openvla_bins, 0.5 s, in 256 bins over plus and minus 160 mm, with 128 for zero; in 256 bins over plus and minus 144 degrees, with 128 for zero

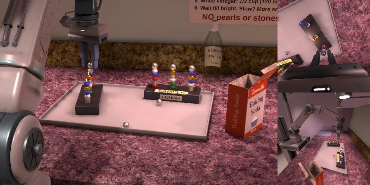R -147 -87 1207, 2 92 38, -88 -17 45, 24. Base. Camera 494, -1 -92 -39

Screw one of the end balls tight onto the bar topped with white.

128 128 128 128 125 127 40 128 128 128
